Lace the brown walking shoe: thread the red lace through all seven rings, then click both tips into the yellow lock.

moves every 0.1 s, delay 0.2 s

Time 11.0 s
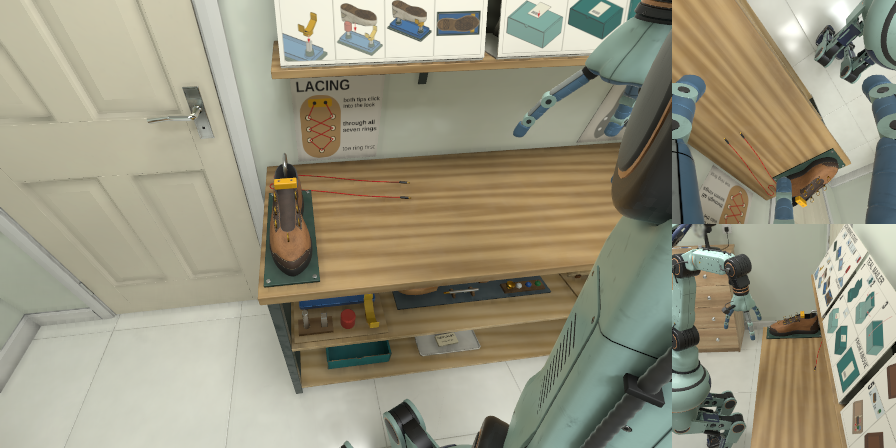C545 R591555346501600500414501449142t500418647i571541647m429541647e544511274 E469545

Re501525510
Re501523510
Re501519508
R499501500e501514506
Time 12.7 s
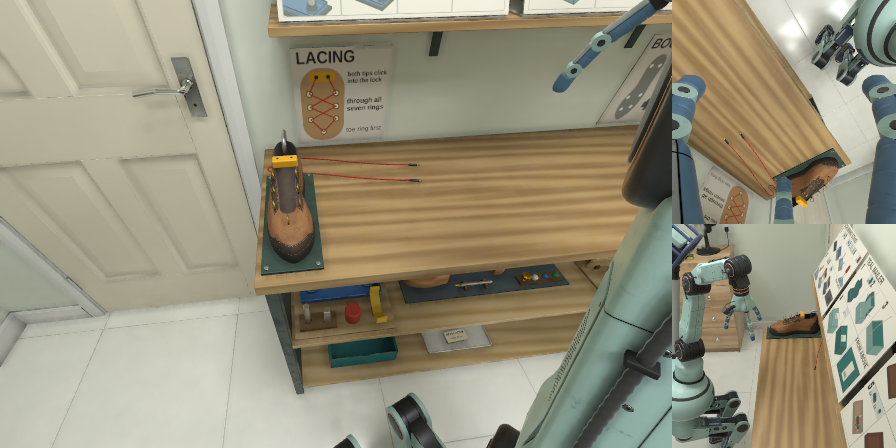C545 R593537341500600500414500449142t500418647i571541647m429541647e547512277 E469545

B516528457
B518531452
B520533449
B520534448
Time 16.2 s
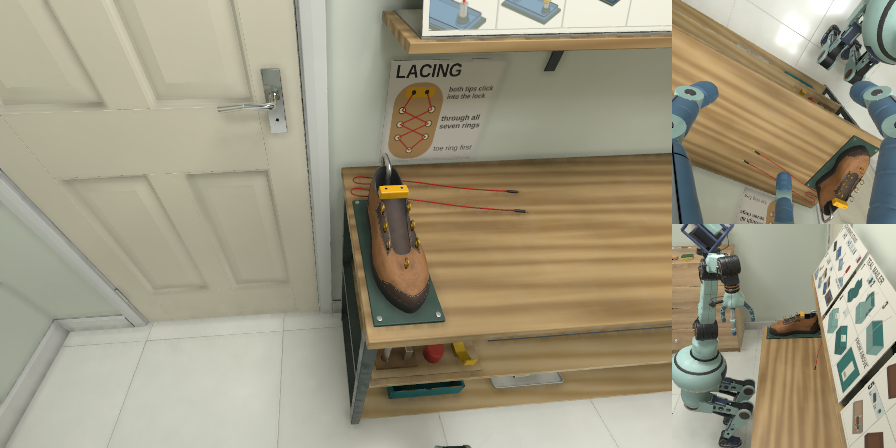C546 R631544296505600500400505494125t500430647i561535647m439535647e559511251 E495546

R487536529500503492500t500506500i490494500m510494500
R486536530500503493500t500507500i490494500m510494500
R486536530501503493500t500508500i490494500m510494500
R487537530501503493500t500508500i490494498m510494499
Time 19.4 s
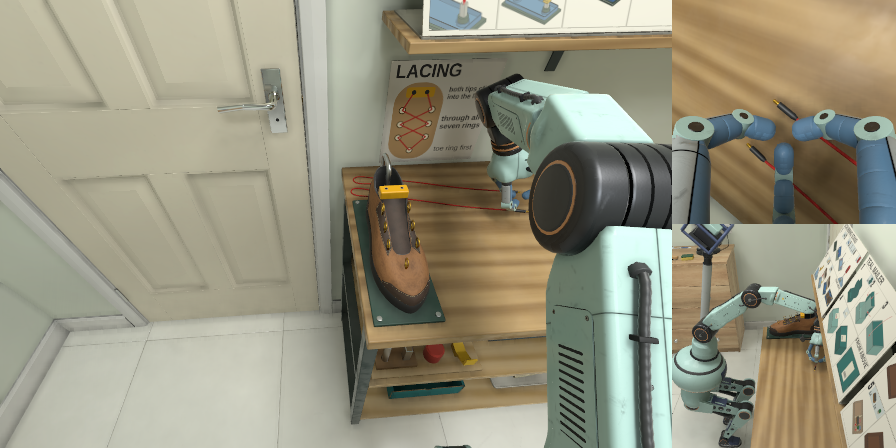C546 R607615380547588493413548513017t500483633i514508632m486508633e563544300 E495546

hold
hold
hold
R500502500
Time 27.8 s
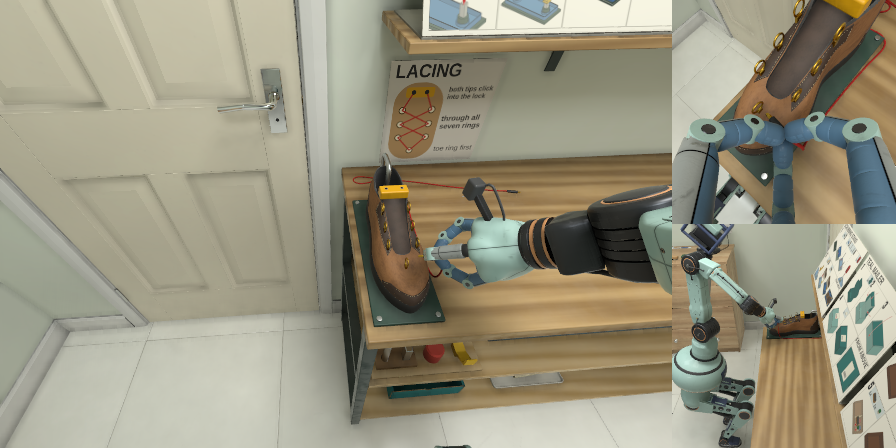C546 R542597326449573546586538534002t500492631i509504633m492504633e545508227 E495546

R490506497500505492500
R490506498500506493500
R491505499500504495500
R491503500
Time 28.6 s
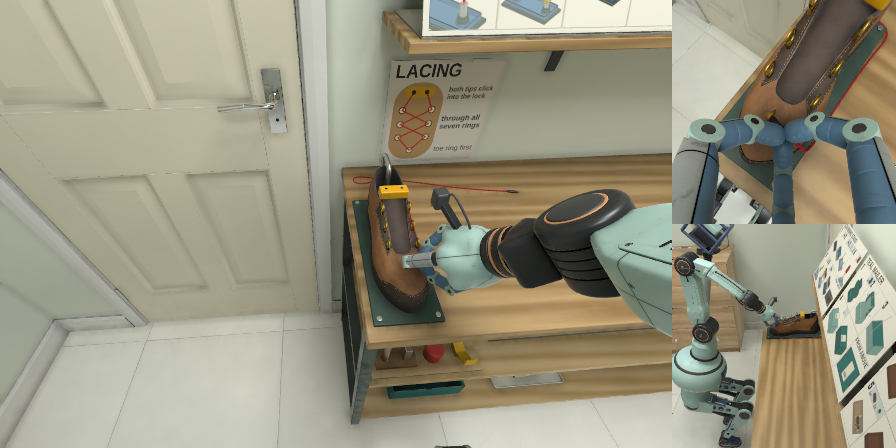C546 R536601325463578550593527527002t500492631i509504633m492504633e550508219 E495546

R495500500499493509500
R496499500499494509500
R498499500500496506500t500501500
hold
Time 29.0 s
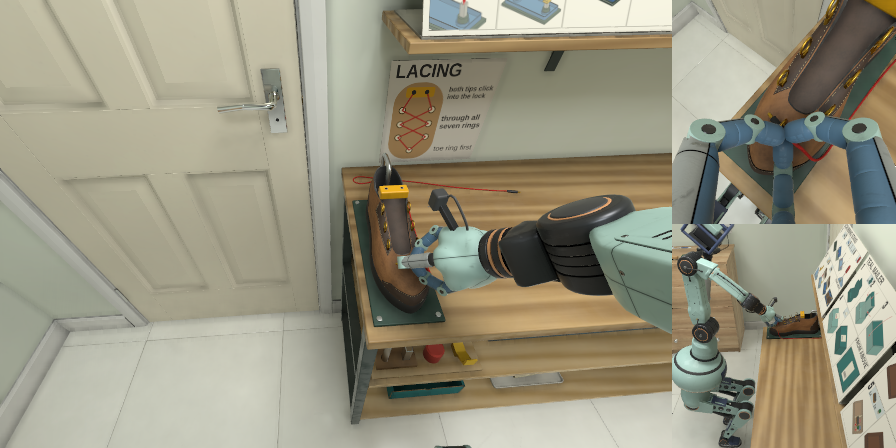C546 R533601325452575546587536533002t500492631i509504633m492504633e549507224 E495546

Rm505498497
hold
Rt500501499
R500500500
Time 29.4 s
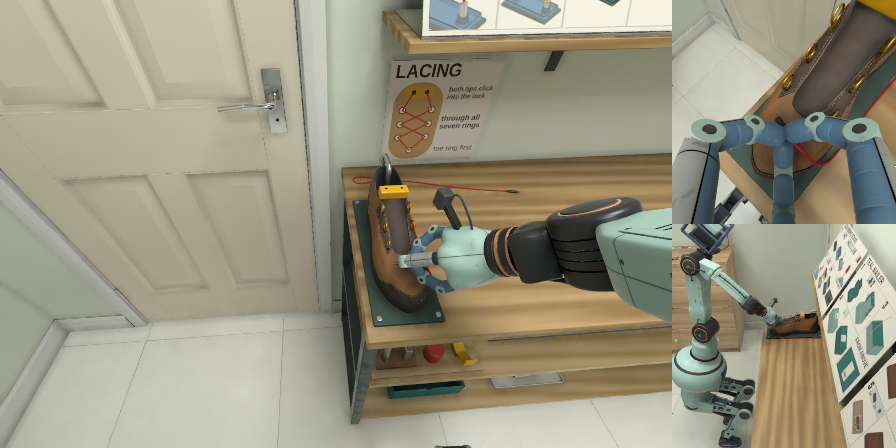C546 R532601325447572544584540535002t500493631i509504633m492504633e548507226 E495546

R500500500500499501500
R500500500500498504500
R500500500500497506500t500501500
hold
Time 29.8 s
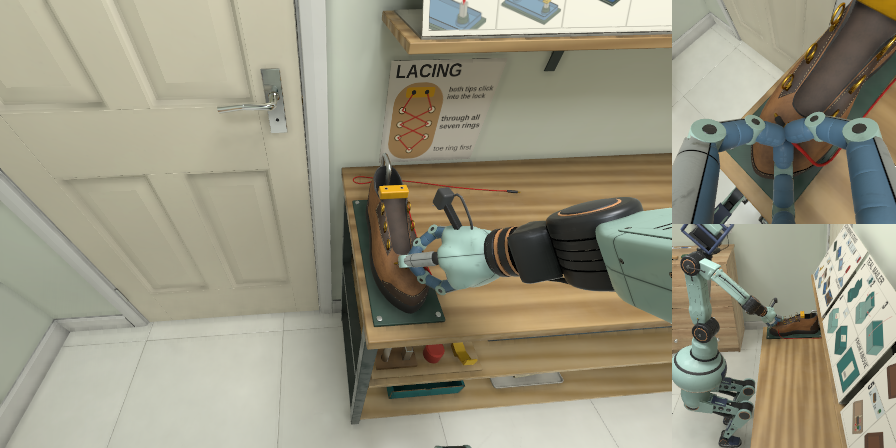C546 R532601325446572544584541536001t500493631i509504633m492504633e548507227 E495546

hold
R499500499500500501500
hold
hold
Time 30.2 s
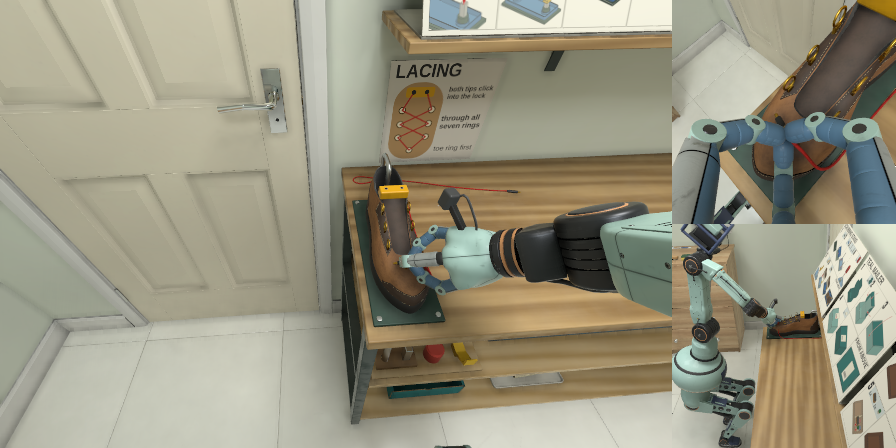C546 R532601325441569543581545538001t500493631i509504633m492504633e548508230 E495546

hold
hold
R500500499500499500500
R499500499499499501500
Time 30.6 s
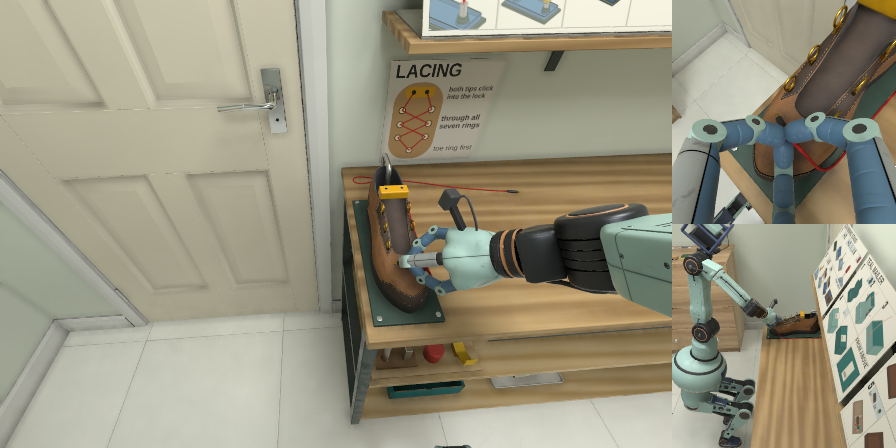C546 R532601325441568542580546538001t500493631i509504633m492504633e548508230 E495546

R499499499499499501500
hold
hold
hold
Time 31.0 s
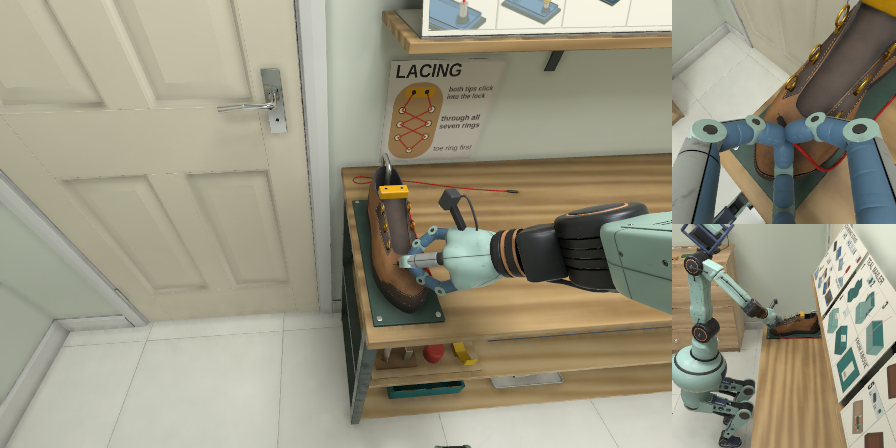C546 R532601325439568541579547539002t500493631i509505633m492505633e548508231 E495546

Rt500499500i496498497m504498497
Rt500498500i499500498m501499498
Rt500496501i500501499m499501499
R500500500i501501499
R500500500
hold
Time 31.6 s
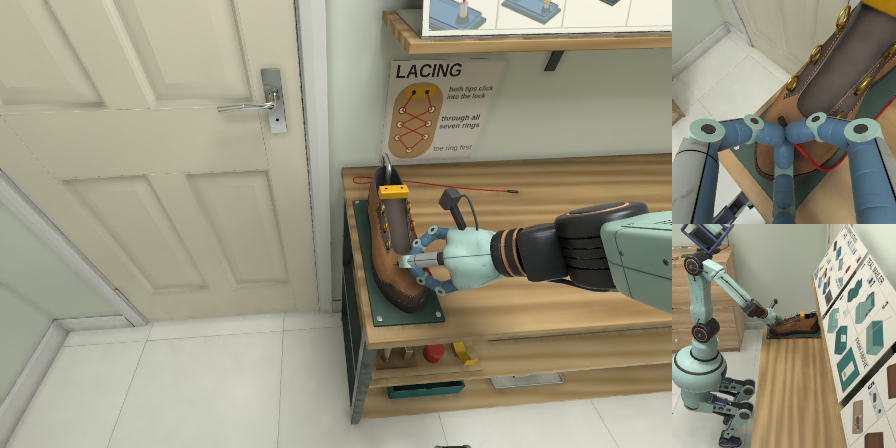C546 R532601325439568541579547539004t500491632i509505633m491505633e548508231 E495546

hold
Rt500497500i502501500m497501500
hold
Ri502501500
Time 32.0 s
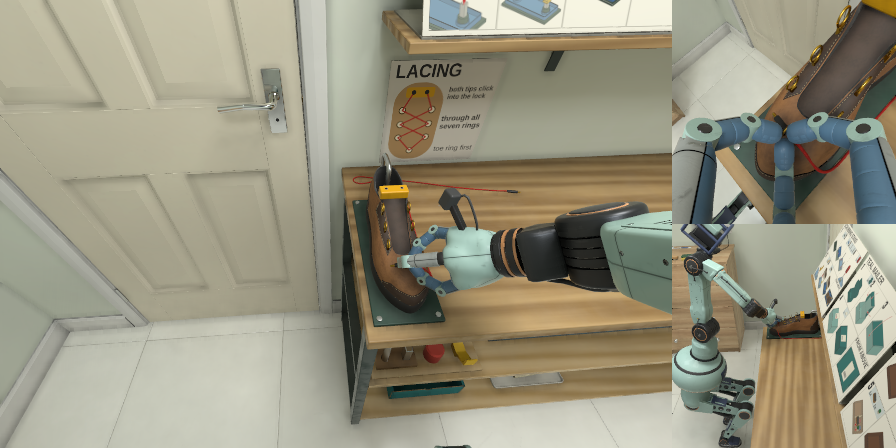C546 R532601325439568541579547539006t500489632i510506632m491506633e548508231 E495546

Rm499501500
hold
hold
R498495496498501495500t500499500i501500500m499501500
R495491493495503490500m499500500
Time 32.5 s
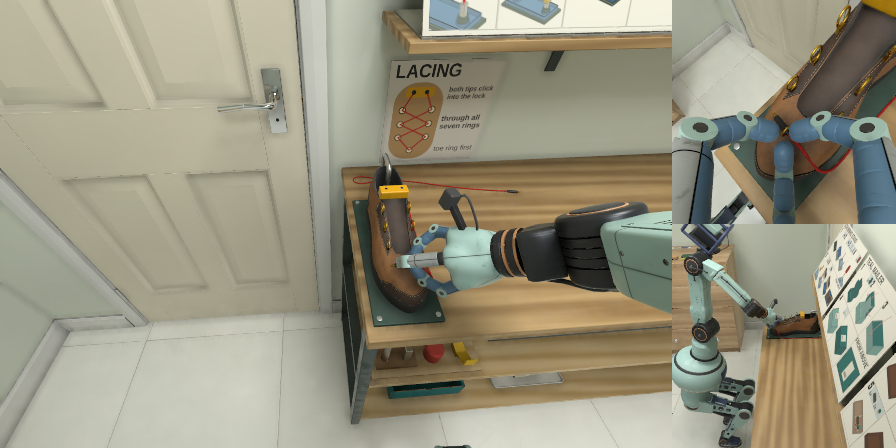C546 R532601325439568541579547539011t500486632i512507632m488507632e548508231 E495546

R492491492493505483500
R491493495490507478500
R491494499490508476500
R491496502490508475500
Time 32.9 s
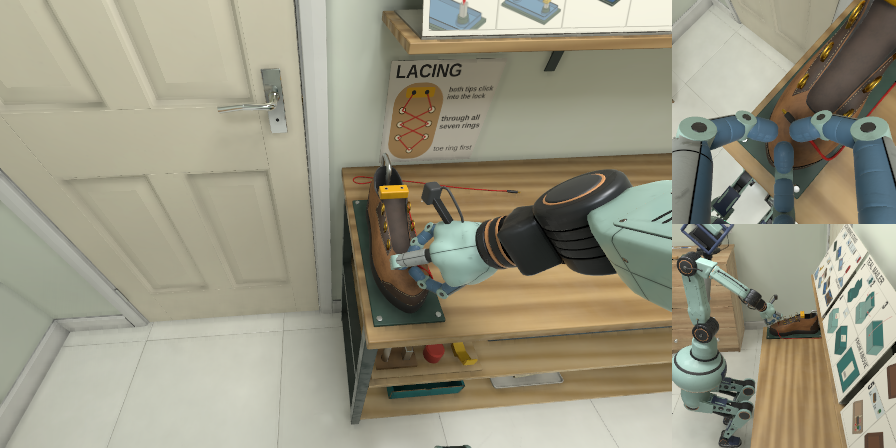C546 R529598322455581538589534531013t500485632i513507632m487507633e550507222 E495546

R491499503489509474500
R491500504488510472500
R492500504490509472500
R493500504492507477500
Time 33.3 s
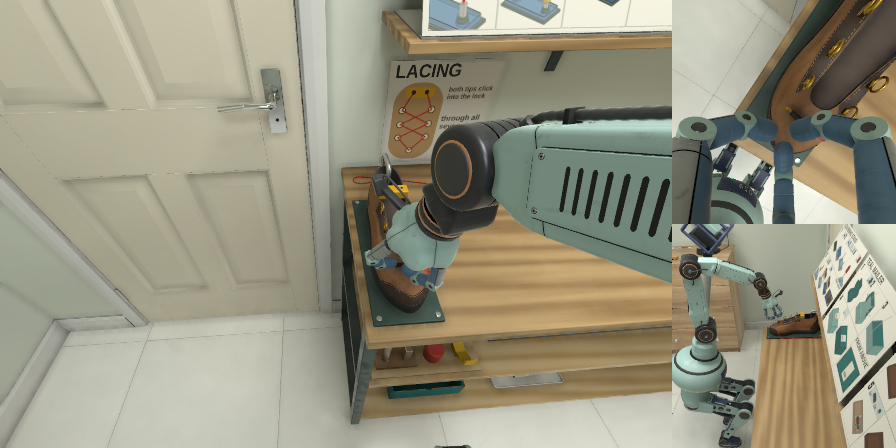C546 R526597323493596527598502517013t500485632i513507632m487507633e559507226 E495546

R495500502494505484500
R498500501497503493500
hold
R501500500500500500500
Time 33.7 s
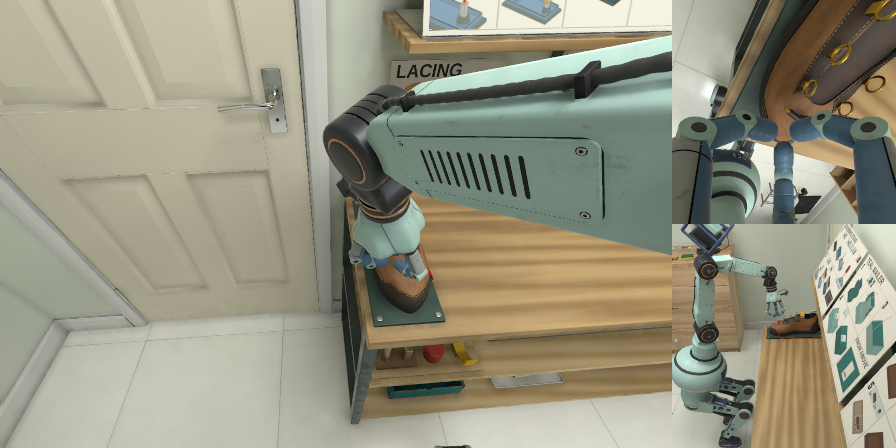C546 R524597323524596516596475509013t500485632i513507632m487507633e555509243 E495546

hold
R501504502500504502500
R505511506501512507500
R507515508501515508500
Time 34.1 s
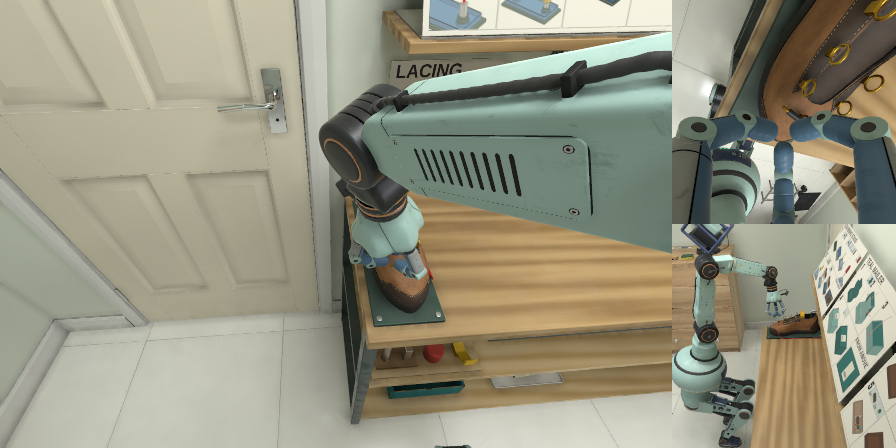C546 R524597324524596515596475508013t500485632i513507632m487507633e555509244 E495546

R506515506501510506500
R503512503
R501506501500501501500
hold
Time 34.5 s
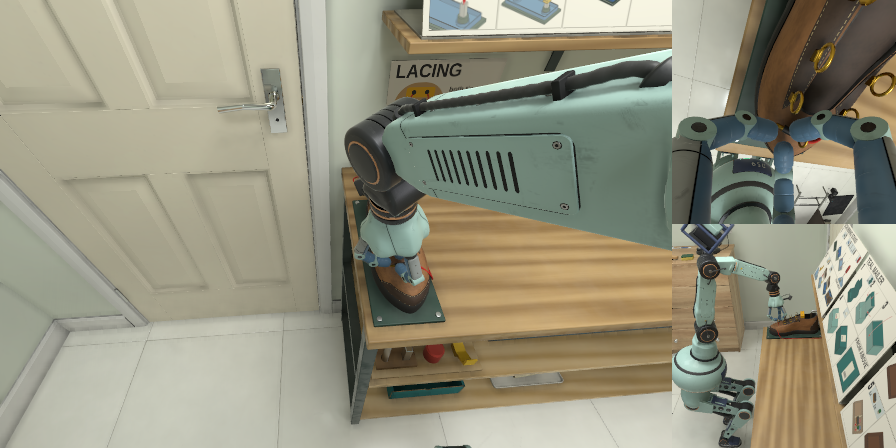C546 R526603326517598513598484492013t500485632i513507632m487507633e553510246 E495546

hold
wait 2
R501502500
R501504500
R501504500
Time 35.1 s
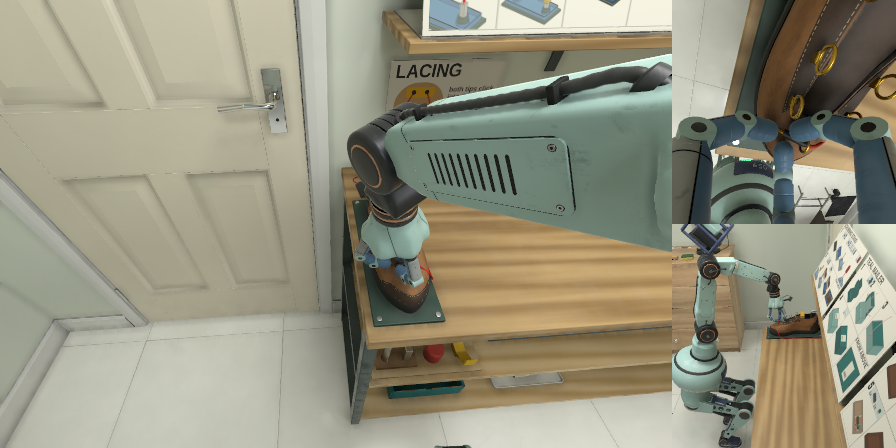C546 R526604326517598513598484492013t500485632i513507632m487507633e553510246 E495546

R500500500
hold
hold
hold
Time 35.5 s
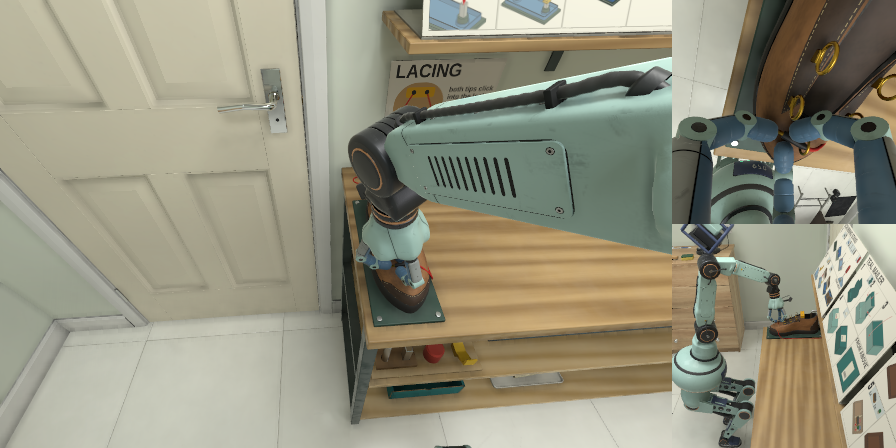C546 R526605326517598513598484492013t500485632i513507632m487507633e553510247 E495546

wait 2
Ri500500501
Rt500503500i497499501m503499500
Rt500505500i496498500m504498500
Ri496498500m504498500
Rt500505500i496497500m504498500
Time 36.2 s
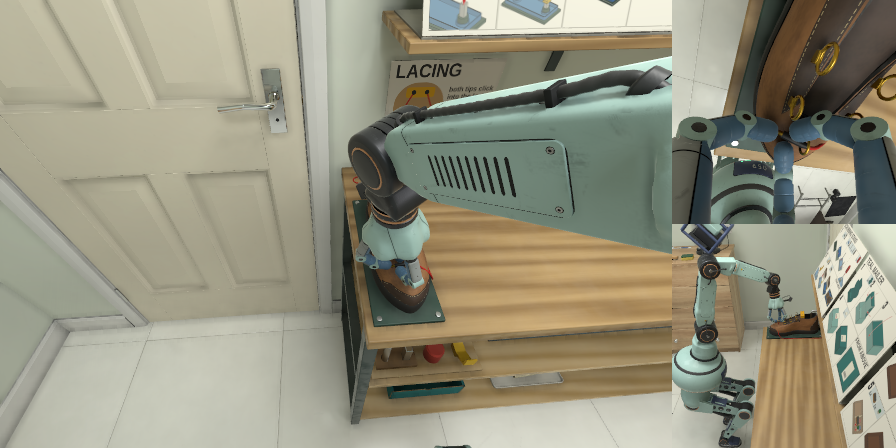C546 R526605326517598513598484492012t500486632i512507632m487507633e553510247 E495546

Rt500500499i500499500m501500500
Rt500502498i497498497m503498497
Rt500502497i495498496m505497496
hold
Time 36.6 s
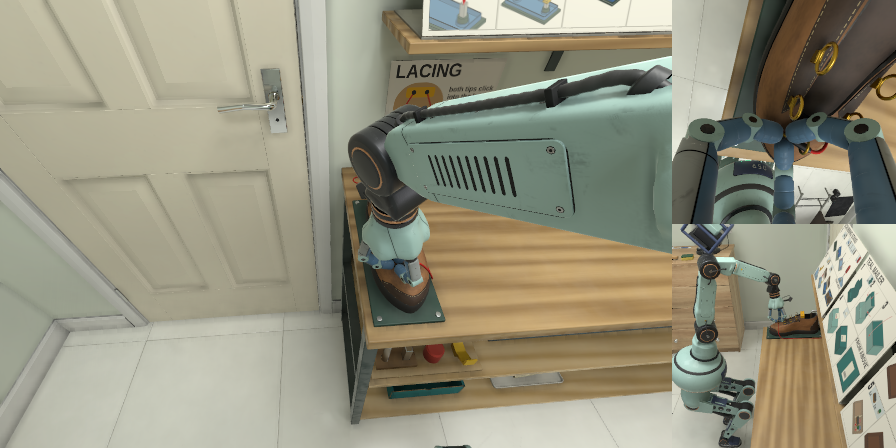C546 R526605326517598513598484492005t500490633i509505633m490505633e553510247 E495546

Ri496498497m504498497
Rt500502499
hold
hold
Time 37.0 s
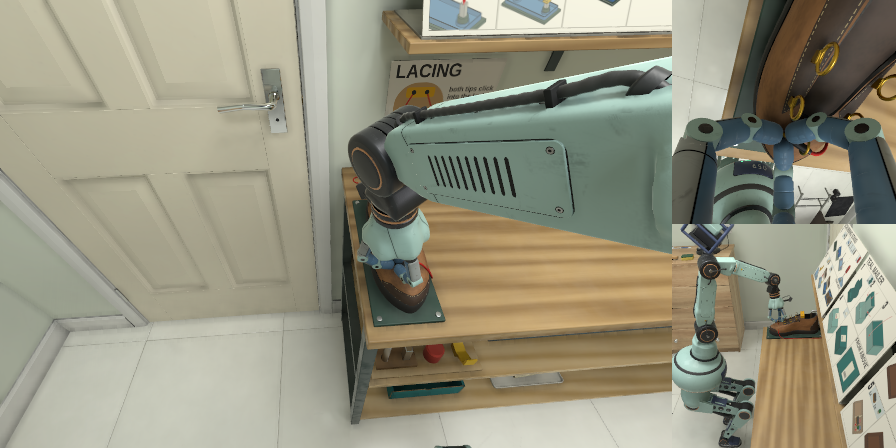C546 R526605326517598513598484492005t500490632i509505632m491505632e553510247 E495546

R492498500
R485495498501499499500
R482487494502494496500
R483478489503489492500
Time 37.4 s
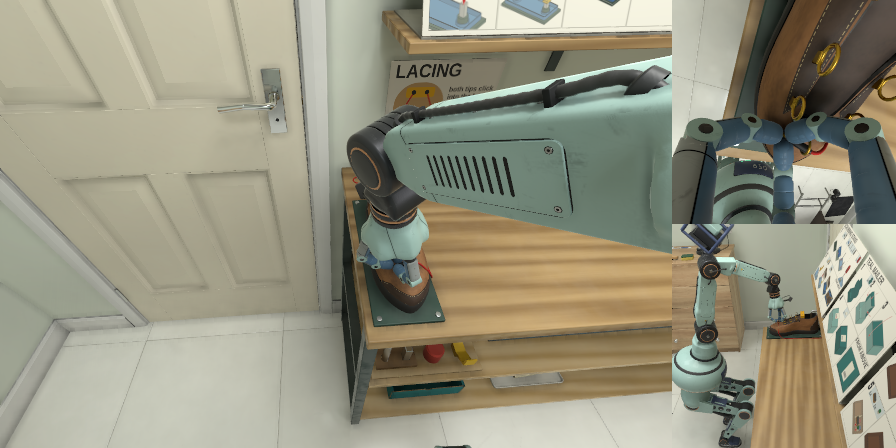C546 R525605326517598513598484492005t500490632i509505632m491505632e553510247 E495546

R489472485505482489500
R497470484505477488500
R506474487503474490500m504499498
R511479492500472493500
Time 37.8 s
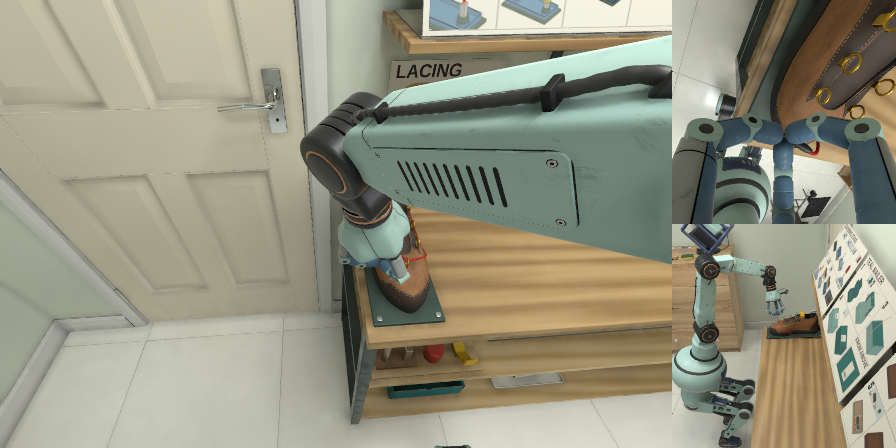C546 R519596322524595521596474507004t500490632i509505632m491505632e556509244 E495546

R515483496498472496500
R517486498496472497500i495499497
R519489500496472498500
R519490501495471499500
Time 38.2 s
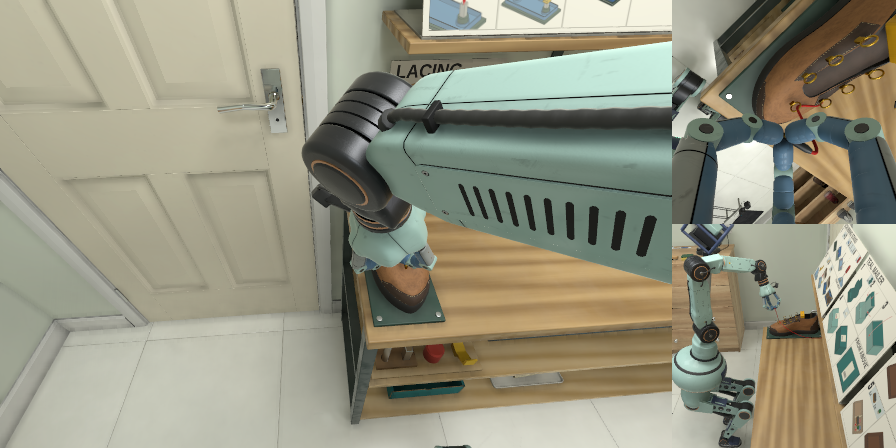C546 R523586319523591533582463543004t500490632i509505632m491505632e564508234 E495546

R520492502495471499500
R520494503495472498500
R521497504496471497500
R522499505496470496500m505499497
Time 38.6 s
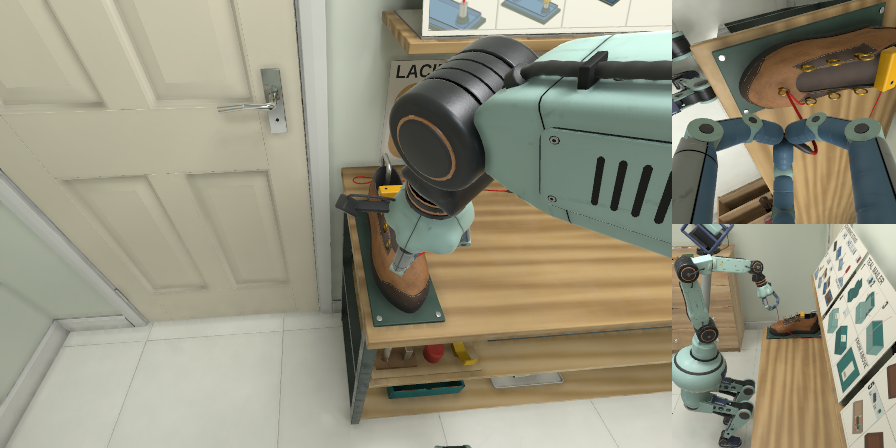C546 R531582319510593534556466576004t500490632i509505632m491505632e566508223 E495546

R523503506496471495500
R524507507497471495500
R526511508498471494500
R527513508498472493500
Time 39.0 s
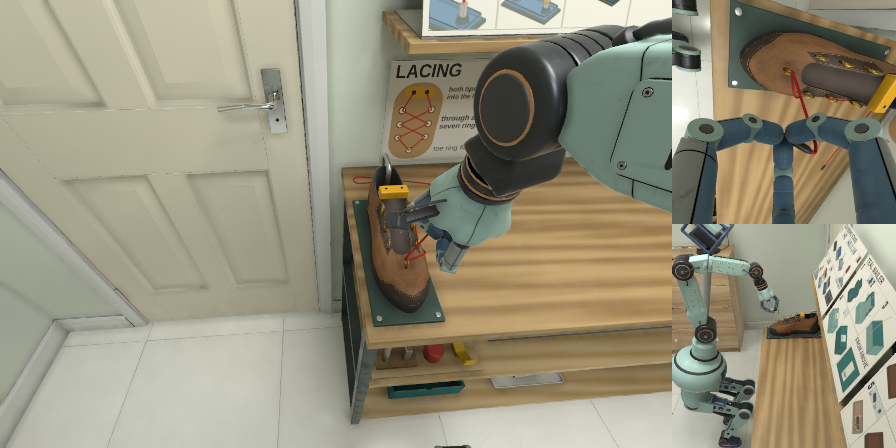C546 R540582321501595531517470594004t500490632i509505632m491505632e560508218 E495546

R527514509498471493500
R528515510498471493500
R531515510498471494500
R535515510498472494500
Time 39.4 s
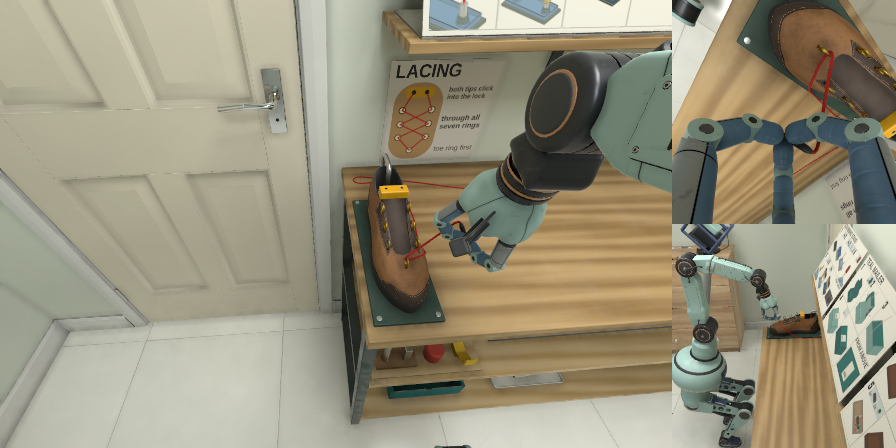C546 R552587325497596527473473593004t500490632i509505632m491505632e552507222 E495546

R543516510498473495500
R550516510498475496500
R554515510498478497500
R556514509498481498500
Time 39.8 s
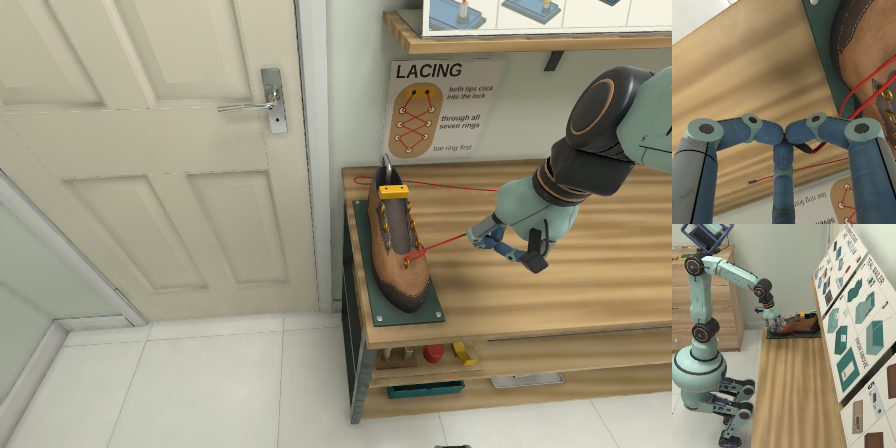C546 R567594329494597522436480574004t500490632i509505632m491505632e549508234 E495546

R558514509498483498500
R558514509498484498500m505499498
R557514509498484499500
R558514510498484499500
